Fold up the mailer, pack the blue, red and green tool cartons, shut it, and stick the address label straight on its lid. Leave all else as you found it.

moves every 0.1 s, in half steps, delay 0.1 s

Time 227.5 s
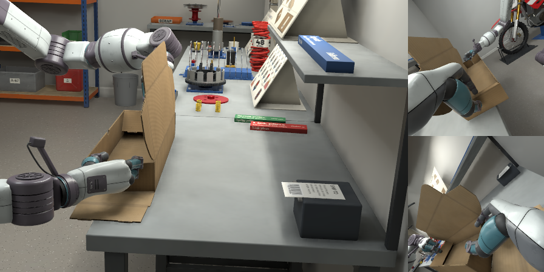C517 R454602535505510599600498496029t530524653i525593654m509554591e315595453 L460602641498596473505528596007t522460652i523419654m509446588e368575726

L503502502497500501500
Lt500499500
Li501506499
Lt500499500
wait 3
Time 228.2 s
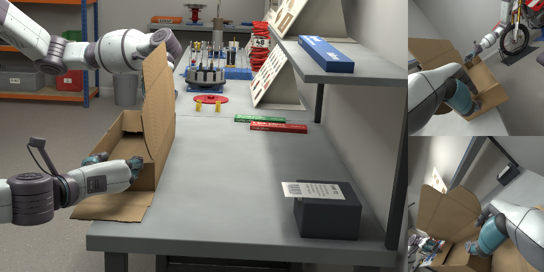C517 R454602535505510599600498496029t530524653i525593654m509554591e315595453 L460602641498596471505530595005t522459652i524420655m509446588e367576726

L503506499510500499500
L502512497520500498500
L503514495524500499500
L503518495526500500500i500505499
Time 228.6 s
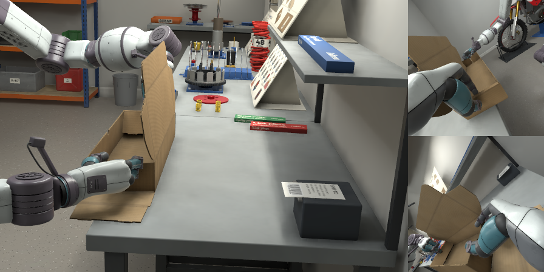C517 R454602535505510599600498496029t530524653i525593654m509554591e315595453 L460603641499598479505521598004t522459652i524422654m509446588e368575726

L503518495526500500500
L502520497527500498500
L502518497525500497500t500498499i501505499
L502518497524500499500t500497499i501506498
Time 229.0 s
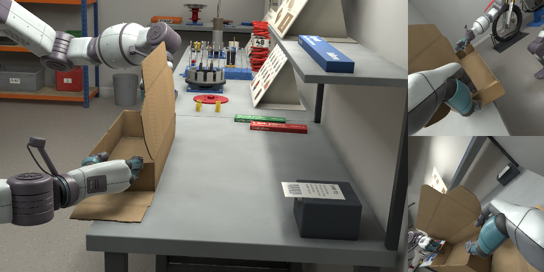C517 R454602535505510599600498496029t530524653i525593654m509554591e315595453 L460605641500600497505503600004t522459652i523422654m509446588e373572726

Lt500496499i501508498m500500499
L503510499507500500500t500496499i501509498
Lt500494498
Lt500493498i501509498m500500499
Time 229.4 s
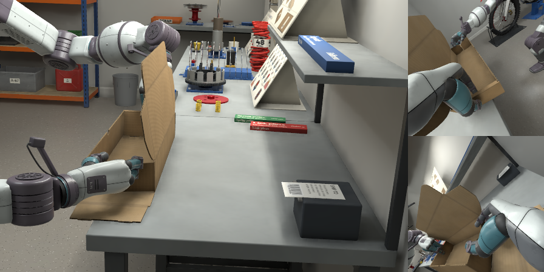C517 R454602535505510599600498496029t530524653i525593654m509554591e315595453 L460606640501600505505495600003t522458652i524423654m509446588e375571725

L502512504t500492498i501510498
L502516504i502511497m500500498
L502522504t501491498i502512497m500500498
L502528504t501490497i502513496m500500497
L502532504t501489497i502514496m500500497
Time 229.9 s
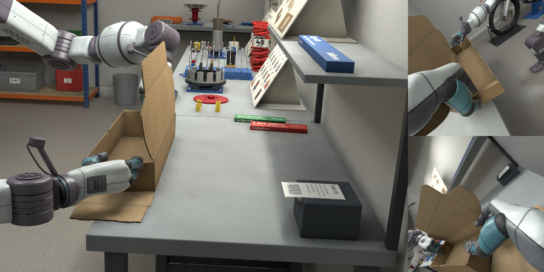C517 R454602535505510599600498496029t530524653i525594654m509554591e315595453 L460606640501600505505495600002t522458652i524424654m509446586e375571725

L502534504t501488496m500500497
L504536505t501489497i502513497m500500497
L503538507i502512497m500499497
L503536507t501490497i502512497m500499497
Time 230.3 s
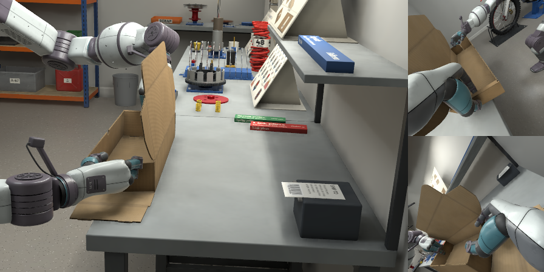C517 R454602534505510599600498496030t530524653i525594655m509554591e315595453 L460607640501600505505495600003t522458652i524424654m509446582e375572724

L503536507i502512497m500499498
L503538507
L503536507i502512497
L502532508
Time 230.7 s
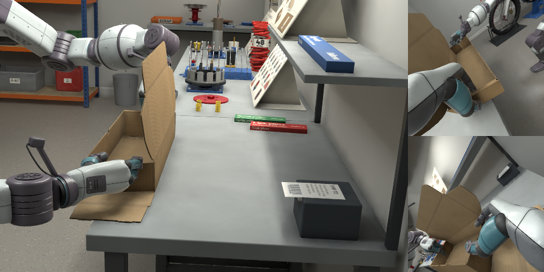C517 R454602534505510599600498496030t530524653i525594655m509554591e315595453 L460609640501600504505496600005t522459652i524422654m509444579e375572724

L502534508t501490498
hold
Li502513497
hold
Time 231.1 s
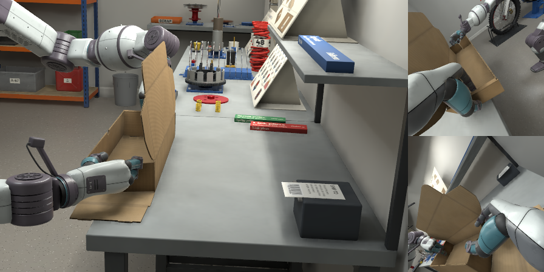C517 R454602534505510599600498496030t530524653i525594655m509554591e315595453 L460610639501600504505496600006t522460652i524421654m509444579e374573724

hold
L502534508
L502538508
L502540508
hold
L504540509
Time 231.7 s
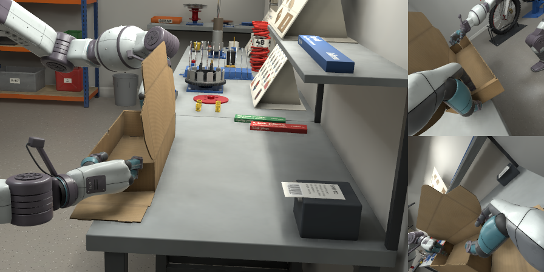C517 R454602534505510599600498496030t530524653i525594655m509554591e315595453 L460610639502600504505496600007t522460653i524421654m509444577e374573724

L504542509
hold
L502542511
L502542511
L502544511
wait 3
L504514505501500503500t501480493i503522493m500501504
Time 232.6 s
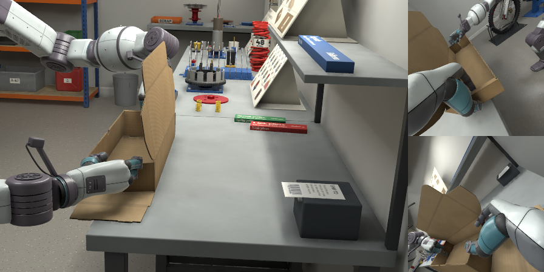C517 R453602534505510599600498496030t530524653i525595655m509554591e316595453 L460611639502600505505495600008t522461653i524421654m509443576e374573724

L504520509502500504500t503468487i506533487
L502516508t504465485i507536485
L502506508
L503498507m500501502
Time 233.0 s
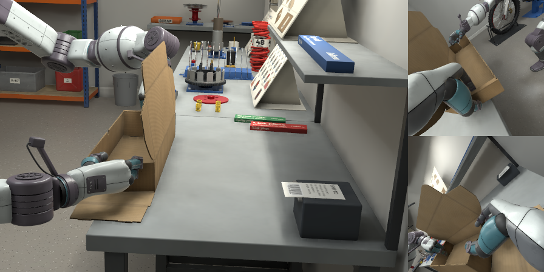C517 R454602535504510599600499496030t530523653i525594655m509554591e315595453 L460610639501600505505495600006t522460653i523422654m509444577e375573724

L503490507
L503488507499500502500
L502492508496500502500
L502498511493500503500
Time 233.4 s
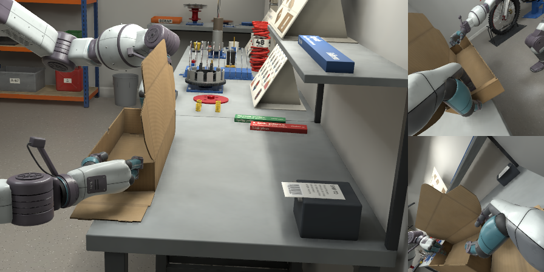C517 R454602534504510599600499496031t530523653i525594654m509554591e315595453 L460608639501600504505496600006t522460653i523423654m509443577e375572724

L502498511493500503500
L502496511491500504500
L504496509491500504500
L504496509491500504500
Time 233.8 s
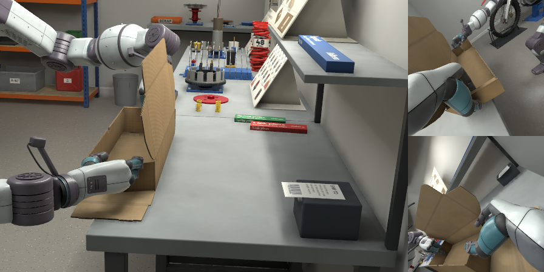C517 R454602535504510599600499496031t530523653i525594654m509554591e315595453 L460607641501600500505500600006t522460653i524424654m509443577e373572725

L502498508492500502500t504464484
hold
L503500507
hold
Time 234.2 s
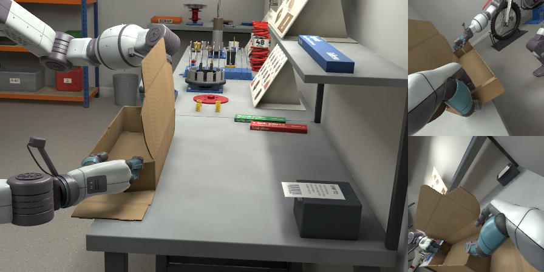C517 R454602534505510599600499496031t530523653i525594654m509554591e315595453 L460607641501600496506503600006t522460653i524424654m509443577e372573726

L504500505496498502500
L503498507492498502500
L505494508489500502500
L504492509486500503500
L503490507483498504500
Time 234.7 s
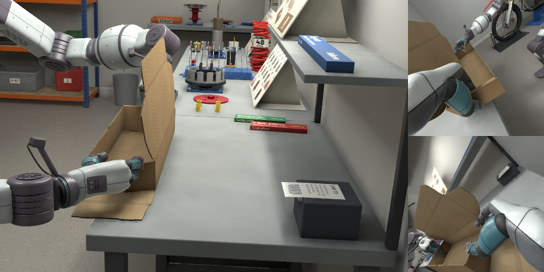C517 R454602535504510599600499496031t530523653i525594655m509554591e315595453 L460606641501600493506507600006t522461653i524425654m509443577e371573726

L503490507485498502500
L503490507485500502500t504463484i506531486m500501501
L503492507486500503500
L503492507486500503500
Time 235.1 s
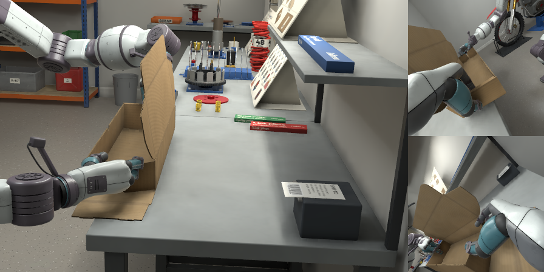C517 R454602534505510599600499496031t530523653i525595655m509554591e315595453 L460604641500599484505516599006t522461653i524426654m509443577e369574727

hold
L504498505
L505500503496498502500
hold
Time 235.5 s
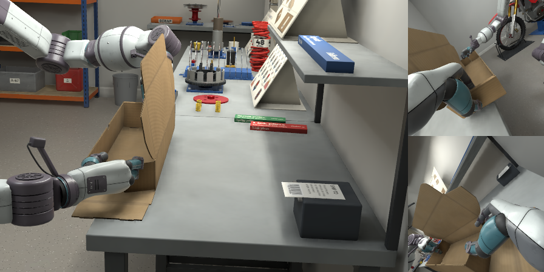C517 R454602534505510599600499496031t530523653i525595655m509554591e315595453 L460603641500598479506521598006t522461653i524425654m509442578e368575727

hold
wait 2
L502498504496500502500
L502496504493500503500
L502496504491500504500
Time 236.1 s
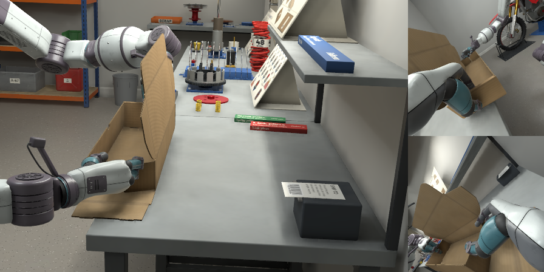C517 R454602534505510599600499496031t530523653i525595655m509554591e315595453 L460603641500598478505522597006t522461653i524426654m509442578e368575727

L504496505489500502500
L504496505489500502500
L504496505
L502496504493498503500
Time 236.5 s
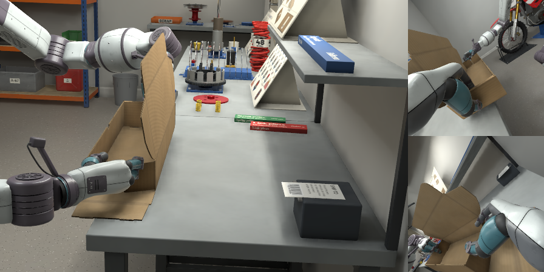C517 R454602534505510599600499496031t530523653i525595655m509554591e315595453 L460602642499596474506526596006t522461653i524426654m509442578e367576726

hold
hold
hold
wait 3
L504504500506500502500
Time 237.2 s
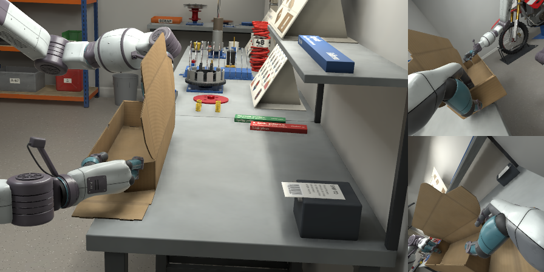C517 R454602534505510599600499496031t530523653i525595655m509554591e315595453 L460602642499596473505527596006t522461653i524426654m509442578e367576726

L504508498516500501500
L504510498521500501500
L502512497522500500500
L503512495524500499500
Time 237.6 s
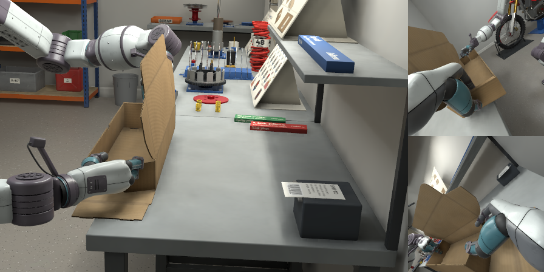C517 R454602535505510599600499496031t530523653i525595655m509554591e315595453 L460604642500599486505514599005t522460653i524426654m509444578e370574726

L502514494524500499500
L502514494524500499500
L502514494524500499500
L502510497517500499500i505529487
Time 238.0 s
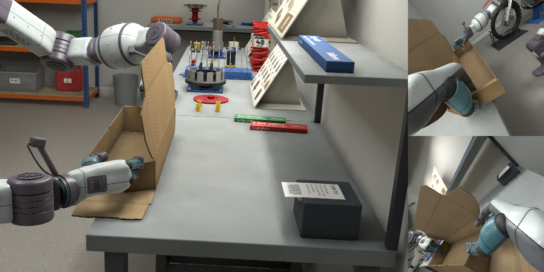C517 R454602535504510599600499496031t530523653i525595655m509554591e316595453 L460607641500600502505498600005t522461653i524427653m509444578e374572725

hold
hold
Lt502462483
L503504499503502502500t501465486i501526489
L503508499t500472489i500519492
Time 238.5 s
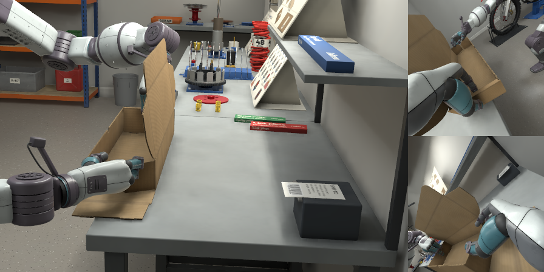C517 R454602535504510599600498496032t530523653i525595655m509554591e315595453 L460607641501600504504496600005t525461653i528427653m509444578e374571725

L500514500t499476491i498515494
L500516500t498479493i497512496
L503516499t500481494i499510497
L504516498t501483495i500509498
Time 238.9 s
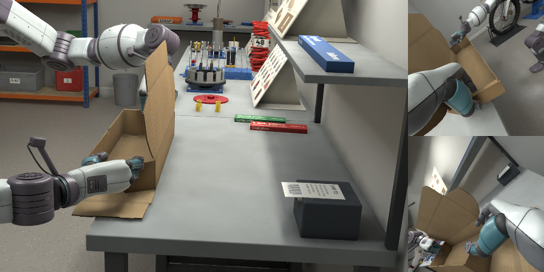C517 R454602535504510599600498496032t530523653i525595655m509554591e316595453 L460609641500600504504496600006t523462653i525426653m509444578e374572725

L504522500t501483495i500507498
L504526500t502484495
L504530500t500486496i501510497
L504534498
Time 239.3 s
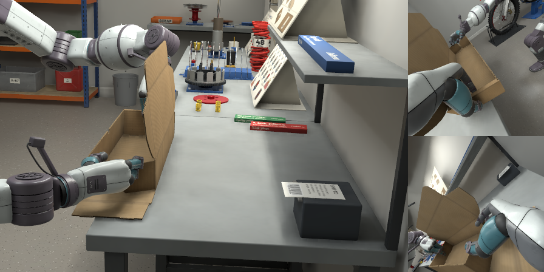C517 R454602535504510599600498496032t530523653i525596655m509554591e316595453 L460609642501600505505495600006t523462653i524425653m509444578e374572725

L503534499t500487497i501510498
L503532502
L503534502
hold
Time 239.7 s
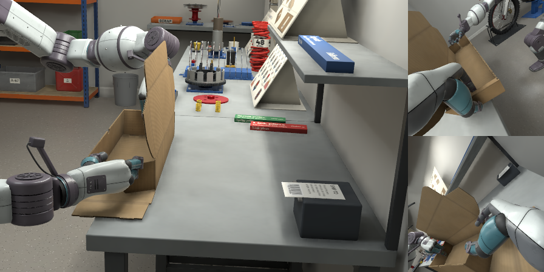C517 R454602535504510599600498496032t530523653i525597655m509554591e316595453 L460611641501600505505495600009t522463653i524425654m509443576e374573724

Li501509497
hold
hold
L504510500t501482495i502512497m500501504
L503512502t502470490i504523492m500501505
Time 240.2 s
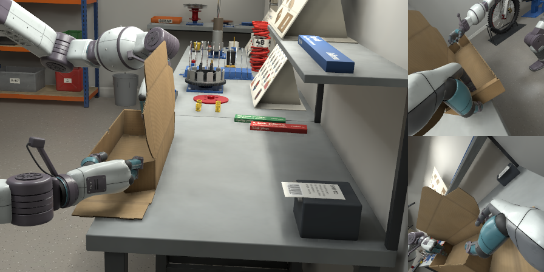C517 R454602535504510599600498496032t530523653i524597655m509554591e316595453 L460611641501600505505495600009t522464653i524425653m509443576e374573724

L503508502t504462485i506532486
L503500502t504462484m500500503
L503494502t503461484i506533485
L503488499t504462484
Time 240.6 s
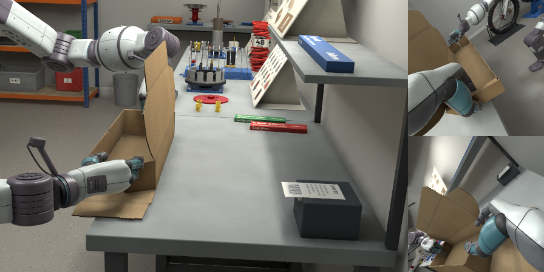C517 R454602535504510599600498496032t530522653i525596655m509554591e315595453 L460611641501600506505494600007t522462653i524426654m509443576e374573724

L503488499497500501500m500501502
L503492499493500503500
L503494502492500505500
L503494502492502505500t504461483i505528486
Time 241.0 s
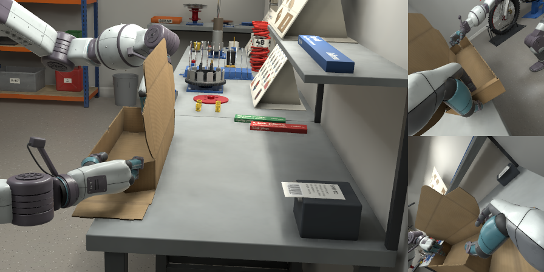C517 R454602534504510599600499496032t530522653i525596655m509554591e315595453 L460608641501600504505496600006t523463654i525429653m509443576e374572725

L503494502491502504500
L503494502491500504500
L503494502491498504500
L503494502488500504500
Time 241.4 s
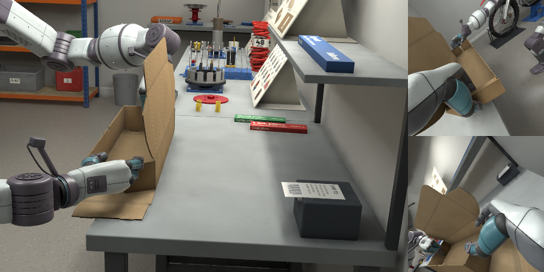C517 R454602534505510599600499496032t530522653i525595655m509554591e315595453 L460607641501600501506499600007t522464654i525430653m509442577e374572725

Lt504459483i505526488
hold
hold
hold
L503496502491498504500
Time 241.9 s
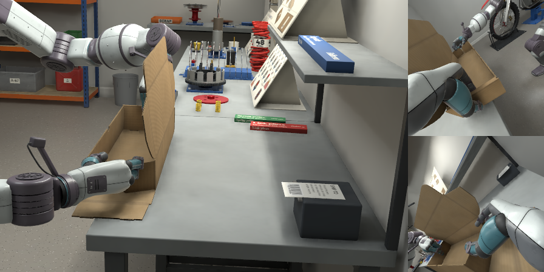C517 R454602535504510599600499496032t530522653i525595655m509554591e315595453 L460607641500600498507502600007t523464654i525431653m509442577e373573725

L505492503486498503500
L504490505483498504500
L502492504483500504500
L502492504483500504500
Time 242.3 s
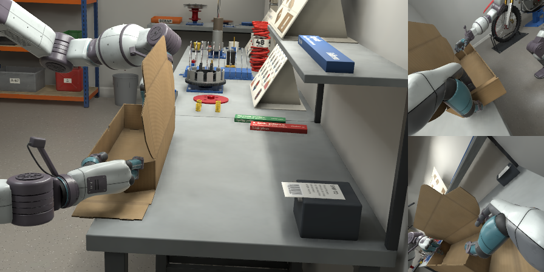C517 R454602534505510599600499496032t530522653i525595655m509554591e315595453 L460605641500600492506508600006t523464654i525431653m509442577e372573725

L503490502483498504500
L503490502485498502500
L503492502486500503500
L503496502491500504500
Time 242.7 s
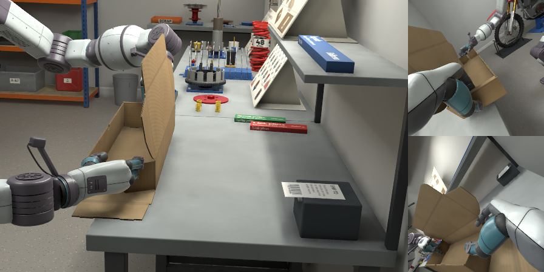C517 R454602534505510599600499496032t530522653i525595655m509554591e315595453 L460603641500599483506517598006t522463654i525431653m509442577e370574726

hold
hold
hold
hold
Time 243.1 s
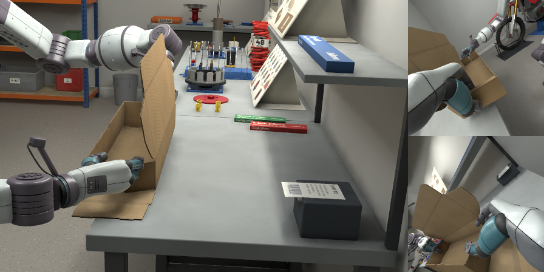C517 R454602534505510599600499496032t530522653i525595655m509554591e315595453 L460602642499598480506520598004t522461653i525430653m509443577e369575726

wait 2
L502506494503500502500
L501510491512500500500
L500512488516500501500
L500512488516500501500
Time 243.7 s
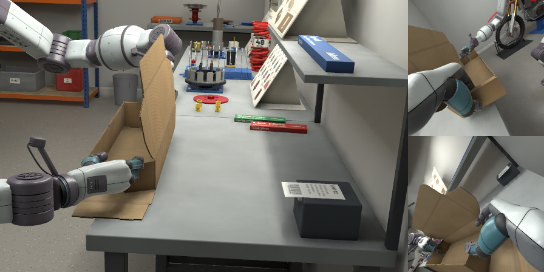C517 R454602535505510599600499496032t530522653i525595655m509554591e315595453 L460603642499599484505516599004t522461653i525430653m509444577e370574726

L500514488516500501500
L501514487519500500500
L500514486519502500500t505462484
L500514486517502499500
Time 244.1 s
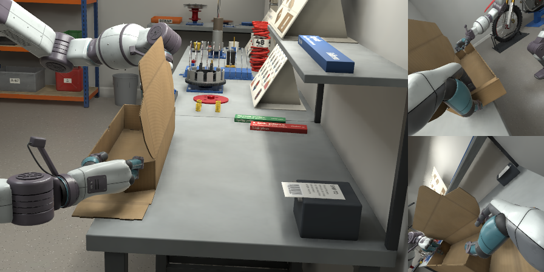C517 R454602535505510599600499496032t530522653i525595655m509554591e315595453 L460605641499600496504504600003t522462653i525431653m509444578e373573725

L499516487516502501500
hold
Lt505460483i504520490
Lt505458482i504519491
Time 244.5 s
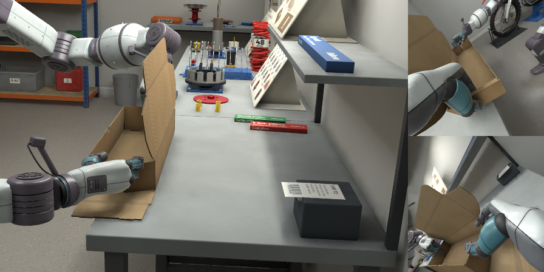C517 R454602535505510599600499496032t530522653i525595655m509554591e315595453 L460607641500600503504497600000t523461653i526438650m509444577e375572724

hold
Lt504463485i503517493
L500508493t503469489i502511496
L500514493t503473491i501507497
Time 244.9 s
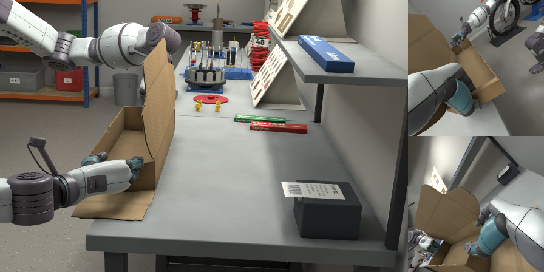C517 R454602535505510599600499496032t530522653i525595655m509554591e315595453 L460607641500600504505496600000t523460653i526437651m509444578e375572724

L500518493t502476492i499505497
L501518491t503479493i500503499
L501518491t503480494i500502500
L501518491t503481494i500501500
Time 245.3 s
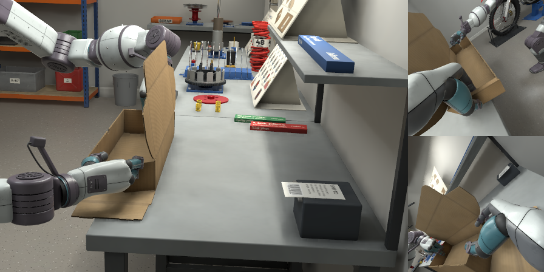C517 R454602535505510599600499496032t530522653i525595655m509554591e315595453 L460609641500600504505496600000t523460653i526436651m509444578e374573724

L501522491t502482495
L501526491t500484495i501504498
L501532491
L501534491t500484496
